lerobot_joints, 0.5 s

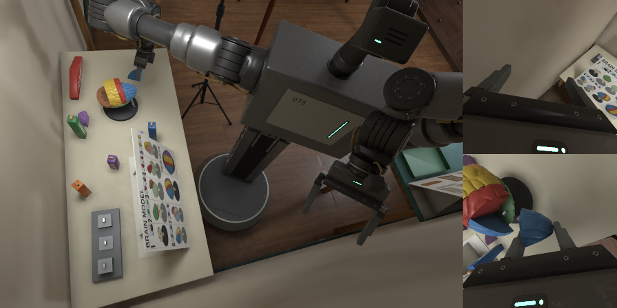R joints -45 82 -100 94 69 -15 -22, -124 -636 940, 19 -15 -97, -97 -19 -16, 54. L joints 156 5 -99 135 -70 10 14, 413 59 1430, 71 0 -70, -31 -90 -32, 110. Torso joints 919. Base. Camera 588 -237 1955, -43 8 -90, -27 94 21
{"right_j1.pos": -44.9, "right_j2.pos": 82.1, "right_j3.pos": -100.2, "right_j4.pos": 94.5, "right_j5.pos": 68.8, "right_j6.pos": -14.7, "right_j7.pos": -22.2, "right_grip.pos": 49, "left_j1.pos": 156.1, "left_j2.pos": 5.1, "left_j3.pos": -98.8, "left_j4.pos": 134.9, "left_j5.pos": -70.5, "left_j6.pos": 10.0, "left_j7.pos": 13.5, "left_grip.pos": 100, "t1.pos": 919.3, "forward.pos": 0.0, "left.pos": 0.0, "turn_left.pos": 0.0}

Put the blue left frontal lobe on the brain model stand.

{"right_j1.pos": -45.3, "right_j2.pos": 84.9, "right_j3.pos": -98.7, "right_j4.pos": 99.1, "right_j5.pos": 69.4, "right_j6.pos": -16.8, "right_j7.pos": -2.4, "right_grip.pos": 47, "left_j1.pos": 156.0, "left_j2.pos": 5.2, "left_j3.pos": -98.9, "left_j4.pos": 134.9, "left_j5.pos": -70.5, "left_j6.pos": 10.0, "left_j7.pos": 13.5, "left_grip.pos": 100, "t1.pos": 919.4, "forward.pos": 0.2, "left.pos": 0.0, "turn_left.pos": 0.0}
